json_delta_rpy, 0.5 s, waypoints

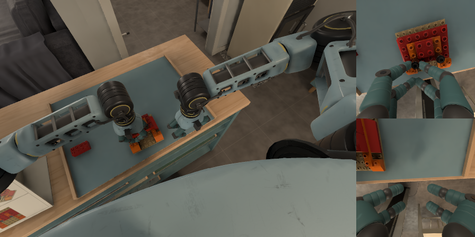R 320 -130 915, 0 0 -100, 17 -99 0, 38, tips 18 -27 112, 19 27 111, -19 27 111, -19 -27 112. L 356 58 914, 0 4 -100, -10 -99 -4, 9, tips 18 12 131, 19 -13 131, -19 -5 128, -19 5 128. Base. Head -19 63. Camera 113 -21 1446, 43 -15 -89, -33 -95 0

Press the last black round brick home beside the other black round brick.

{"right": {"position": {"x": 0.0, "y": -0.2, "z": 0.0}, "thumb": {"thumb_x": 0.0, "thumb_y": 0.2, "thumb_z": 0.3}, "index": {"index_x": 0.0, "index_y": 0.4, "index_z": 0.5}, "middle": {"middle_x": 0.0, "middle_y": -0.4, "middle_z": 0.2}, "ring": {"ring_x": 0.0, "ring_y": 0.2, "ring_z": 0.2}}, "left": {"position": {"x": -1.2, "y": 1.6, "z": -7.6}, "grip": 0.00, "thumb": {"thumb_x": 0.0, "thumb_y": -17.1, "thumb_z": -8.0}, "index": {"index_x": 0.0, "index_y": 30.1, "index_z": -17.0}, "middle": {"middle_x": 0.0, "middle_y": 17.7, "middle_z": -10.4}, "ring": {"ring_x": 0.0, "ring_y": -17.6, "ring_z": -10.2}}, "base": {"forward": 0.0, "left": -0.1, "turn_left": 0.0}}
